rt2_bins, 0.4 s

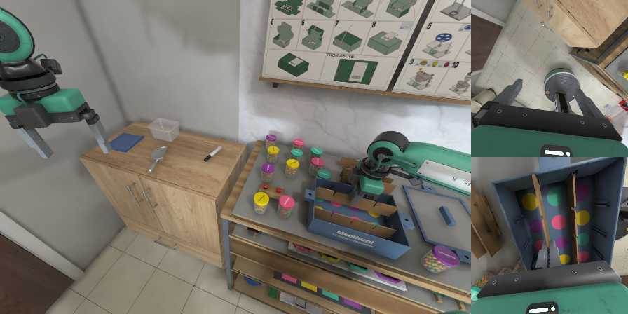R 461 -445 83, 0 0 -100, -88 48 0, 2. L 501 284 333, 0 0 -100, 0 -100 0, 110. Base. Camera 139 -12 574, 76 -10 -64, -14 -99 0

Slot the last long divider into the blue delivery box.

0 128 128 102 128 128 128 255 128 128 128 128 128 128 0 128 128 128
